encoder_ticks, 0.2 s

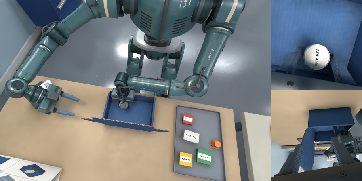R joints 34 55 -23 78 109 -93 88, 465 -322 172, -1 77 -64, -99 -12 -13, 60. L joints 62 -8 -97 81 51 -85 94, 369 -127 23, 21 1 -98, 1 -100 0, 60. Torso joints 418. Base. Camera 599 -21 757, -41 -7 -91, -18 98 1
2436,2679,1783,2939,3290,985,3055,60,2757,1962,948,2973,2631,1086,3116,60,418,0,0,2048

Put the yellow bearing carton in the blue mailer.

2436,2680,1784,2940,3290,985,3055,60,2783,1968,979,3025,2652,1035,3133,60,418,0,0,2048
